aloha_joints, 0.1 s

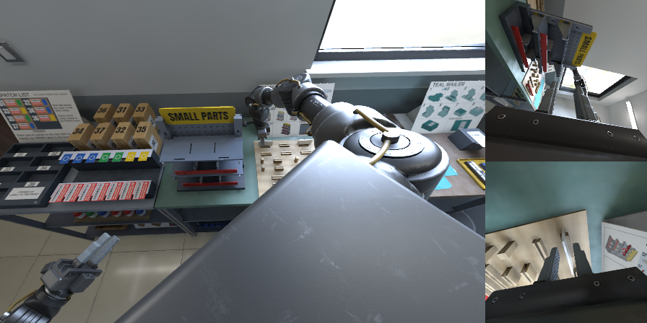R joints 68 41 -108 45 -62 3 47, 513 -552 64, -11 -14 -98, 78 -62 0, 26. L joints 0 46 -19 110 -38 29 123, 416 183 275, 29 -96 0, 0 0 100, 30. Torso joints 931. Base. Head -41 56. Camera 105 -47 795, 42 -37 -83, -65 -76 0
[0.001, 0.810, -0.329, 1.912, -0.659, 0.512, 2.151, 0.27, 1.181, 0.720, -1.878, 0.782, -1.087, 0.049, 0.823, 0.24, 0.931, 0.000, 0.000, 0.000, -0.714, 0.974]

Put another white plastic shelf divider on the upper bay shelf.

[0.001, 0.810, -0.329, 1.912, -0.659, 0.513, 2.151, 0.27, 1.154, 0.701, -1.881, 0.736, -1.061, 0.063, 0.806, 0.24, 0.931, 0.000, 0.000, 0.000, -0.714, 0.974]
